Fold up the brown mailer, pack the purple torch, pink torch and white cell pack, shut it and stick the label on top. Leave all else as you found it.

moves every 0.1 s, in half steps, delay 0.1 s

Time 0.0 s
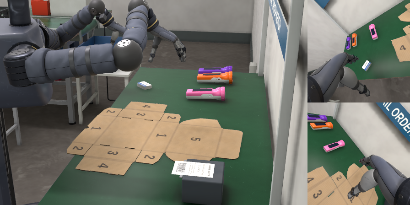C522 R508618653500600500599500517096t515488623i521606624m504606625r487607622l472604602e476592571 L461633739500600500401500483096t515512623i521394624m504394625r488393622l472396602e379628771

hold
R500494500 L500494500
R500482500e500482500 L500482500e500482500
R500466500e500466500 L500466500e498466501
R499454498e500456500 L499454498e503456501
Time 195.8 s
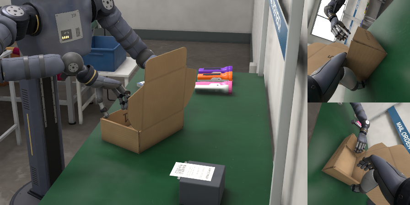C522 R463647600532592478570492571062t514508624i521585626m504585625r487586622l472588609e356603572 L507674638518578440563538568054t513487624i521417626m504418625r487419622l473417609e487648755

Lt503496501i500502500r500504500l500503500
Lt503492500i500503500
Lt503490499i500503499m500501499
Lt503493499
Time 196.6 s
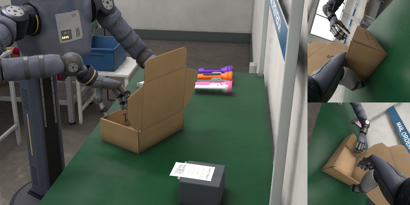C522 R463647600532592479570492571062t514508624i521585626m504585625r487586622l472588609e356603572 L506674638519578441563536569050t512485624i521419625m504420625r487422622l473420609e487648755

L503522503507500491500t504478496i500509499m500505499
L504522505507500491500t504476495i500511499m500507499r500502500l500502500
L505520507505502492500t504477494i500510498m500507499r500506500l500506500
R504502499 L505520507505502492500t503478495i500509499m500506500r500507500l500507500
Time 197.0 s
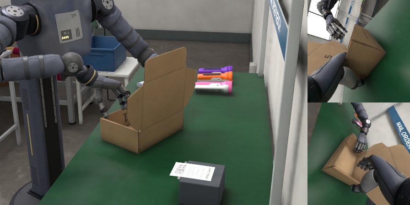C522 R463647599532592479570492571062t514508624i521585626m504585625r487586622l472588609e356603572 L507675639523581446564529571036t514478624i521427625m504425624r487423622l473421609e489647755

L504520505504502492500t503479495i500507499m500505500r500507500l500507500
L502520506504502492500i500508499m500505500r500505500l500505500
L502520506504502492500t502480494i500509498m500505499r500504500l500504500
L505520507504502494500i499511498m500506499r500504500l500504500
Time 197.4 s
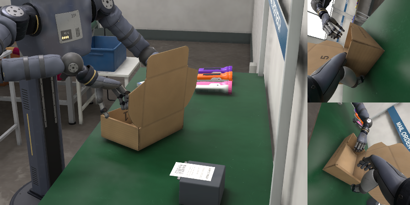C522 R463647599532592479570492571062t514508624i521585626m504585625r487586622l472588609e356603572 L508675641527583450565522572026t515471624i521430625m504431624r487431622l473429609e491645755

L505518509502502495500t502480494
L506518511502502493500m500506499r500504499
L506516511504502492500r500504499
L505514509504502494500
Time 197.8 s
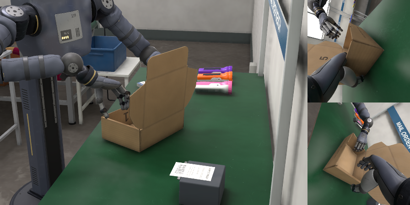C522 R463648599532592479570492571062t514508624i521585626m504585625r487586622l472588609e356603572 L509675641529583453566518573024t515470624i520430625m504432625r487434622l472433609e491645755

L505512509502502495500
L505510509502500495500t502479493i501513497m501507499l500502500
L505510507
hold
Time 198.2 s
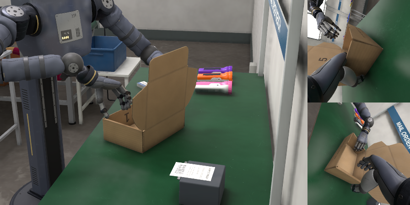C522 R463648599532592479570492571062t514508624i521585626m504585625r487586622l472588609e356603572 L510675642531584456567514573023t516470624i520431625m504433625r487435622l472433609e492644755

L503512503501502497500t500479493m500506498
hold
hold
L504516505501500497500t499480493i499511497m500505498
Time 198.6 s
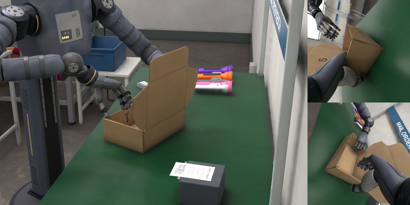C522 R463647599532592479570492571062t514508624i521585626m504585625r487586622l472588609e356603572 L510675642531584455567514573023t516470624i521431625m504433625r487436622l472435609e492644755

L504520505503498497500t499483495i500510498m500504499
L507524506505498496500t498485495i500509498
L507528506505498496500t498486496i500508498
L507532508506498493500t501487496m500504499
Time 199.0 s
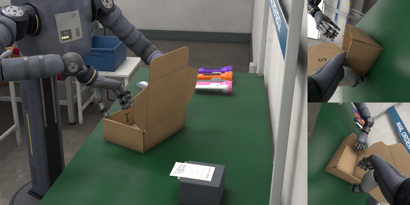C522 R463647600532592479570492571062t514508624i521585626m504585625r487586622l472588609e356603572 L510675643532584457566513574023t515470624i521430625m504433625r487435622l472435609e492644755

L507538508506498493500t501488497i500508499
L509542507507498495500t501489497
L510546509509496495500i500508499m501504499
hold
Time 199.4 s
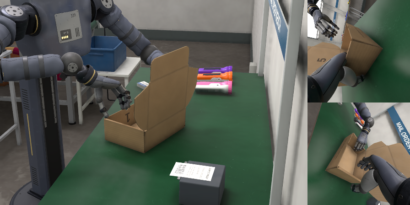C522 R463647600532592478570492571062t514508624i521585626m504585625r487586622l472588609e356603572 L510675643533584458566511574024t516470624i520430625m503432625r487435622l472435609e493644755

Lt501490497
L509544507504500494500
L510544509
hold
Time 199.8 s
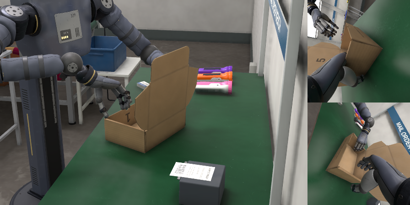C522 R462647600533592479570492571062t514508624i521585626m504585625r487586622l472588609e356603572 L510675643534585459566510575024t515470624i520429625m504432625r487435622l472435609e493644755

hold
L508532510501498497500t501482494i501512497m500506498r501503499
L508522510t503472489i500518495m500509497r501504499
L510510509499500498500t503471488i500519495
L508498510497500499500t503471488
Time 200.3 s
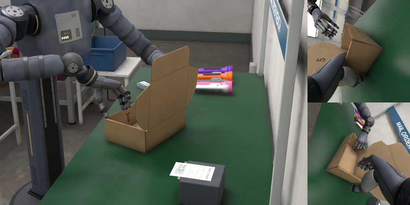C522 R463648599532592479570492571062t514508624i521585626m504585625r487586622l472588609e356603572 L511675644534585459565510575023t515469624i520430625m503432625r488435622l472435609e493644755

L505488507494500500500
L503478501t503470487i500517495m501508498
L499482498496500500500t502477492i500510497m501505499
Lt503476491i500510497
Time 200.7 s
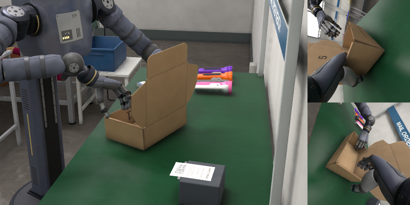C522 R463647599532592479570492571062t514508624i521585626m504585625r487586622l472588609e356603572 L512672645533584457565513575019t515469624i521434625m504435625r488436622l472435609e493643757

Lt504473489i500511497m500506498r500504499
Lt504470487i499513496m500507497
hold
Lt505468486i499515495m500509497l500503500
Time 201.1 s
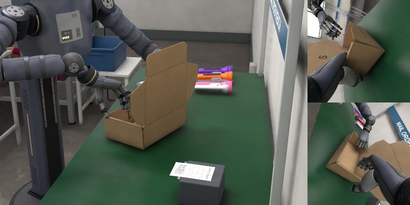C522 R463648599532592479570492571062t514508624i521585626m504585625r487586622l472588609e356603572 L512672644533584457565513575019t515469624i521434625m504435625r488436622l472435609e493643757

hold
Lr500504499
hold
hold
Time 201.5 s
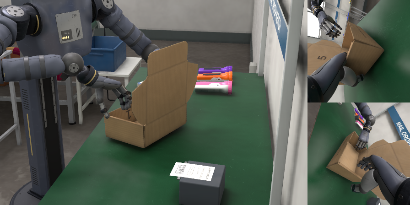C522 R463648599532592479570492571062t514508624i521585626m504585625r487586622l472588609e356603572 L512672644533584457565513575018t515468624i521434625m504435625r487437621l472438609e493643757

L501496504
L504494505
L503494503
hold
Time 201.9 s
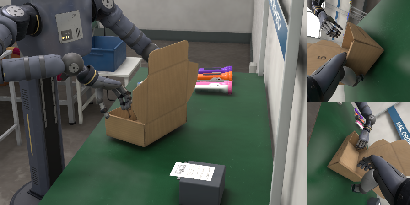C522 R463648599532592479570492571062t514508624i521585626m504585625r487586622l472588609e356603572 L512671645533584457565513575018t515468624i521434625m504436624r487437621l472438609e493642758

hold
L498500501
hold
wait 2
L499502498495500504500t502484495i500507498m500504499r500502499
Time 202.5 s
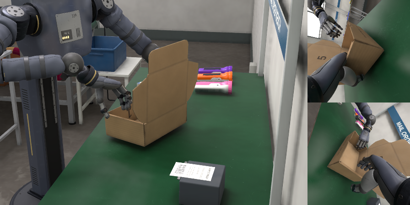C522 R463648599532592479570492571062t514508624i521585626m504585625r487586622l472588609e356603572 L512671645533584457565513575017t515468624i521434625m504436624r487437621l472438609e493642758

L497502497490500508500t500501500i500500501m500501500r500500501
L496500495488500509500t500501500i500498500m500498500r500498500l500498500
L496502495488500509500t500502500i500497500m500497500r500497500l500497500
L496502495486500509500t501501499i500495500m500495500r500496499l500496500
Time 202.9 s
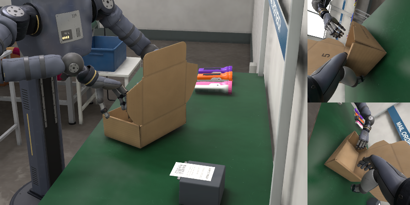C522 R463648599532592479570492571062t514508624i521585626m504585625r487586622l472588609e356603572 L511671644529582451564521574023t515473625i521434625m504435625r487435622l472436609e492643758

L497502497485500510500t501507499i500492500m500492500r500492500l500490500
L497502497485500510500t501514499i500486500m500489500r500485499l499486500
L497504497486500509500t500514499i500488500m501486500r501485499l501487500
L498506494492500507500t500511499i500491500r500492500l500492500
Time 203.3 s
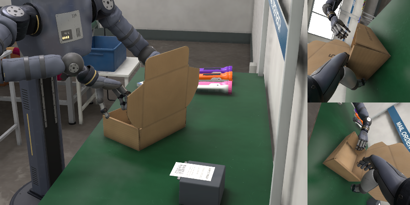C522 R463648599532592479570492571062t514508624i521585626m504585625r487586622l472588609e356603572 L510672643523579443562534571047t515484624i521421625m504424625r487423621l472423609e489645759

L496512495497500503500t500502500i500494500m500497500r500499500l500496500
L496512495t500497501m500502500
L496510495
L496508495i500502500m500502500
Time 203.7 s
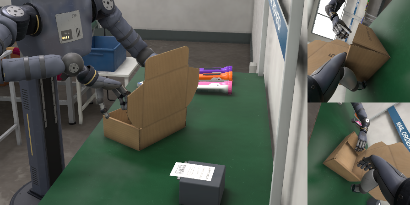C522 R463648599532592479570492571062t514508624i521585626m504585625r487586622l472588609e356603572 L510673641521577440561537570058t515489624i521413625m504418625r487419621l472417609e487647759

L493510494t500499500i500505500m500499500
L493514494t501500500i500505500
L495516493t501497500i500501500m500501500r500503500l500503500
L495518493t502488499i500504500m500504500
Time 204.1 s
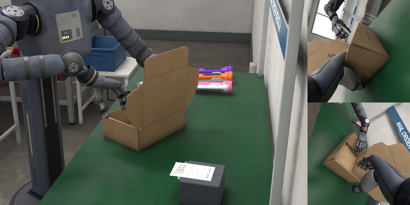C522 R463647600532592479570492571062t514508624i521585626m504585625r487586622l472588609e356603572 L509674641521578441561537570057t513489624i521417625m504418625r487419621l472418609e487648758

L495520491t503480498i500508500m500506500
L493520492t504480498i500508500
L493520494i500507499m500505499r500503500l500502500
L496520495t503490499m500505500r500507500l500506500
